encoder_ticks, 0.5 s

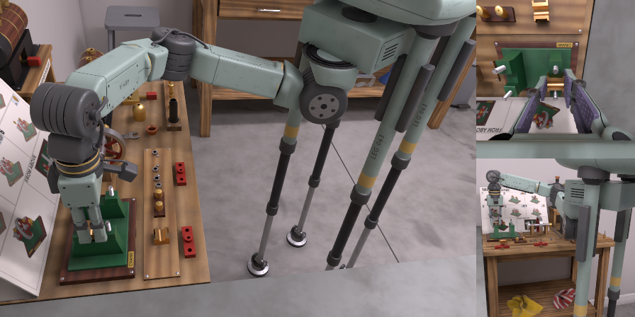R joints 46 102 -80 81 -80 101 -110, 798 -44 98, 0 0 -100, 55 84 0, 28. Torso joints 592. Base. Camera 955 425 666, -56 -51 -65, -73 68 9
2568,3204,1133,2967,1139,3200,797,28,592,0,0,2048

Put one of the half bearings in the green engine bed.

2573,3181,1115,2984,1121,3177,803,0,591,0,0,2048
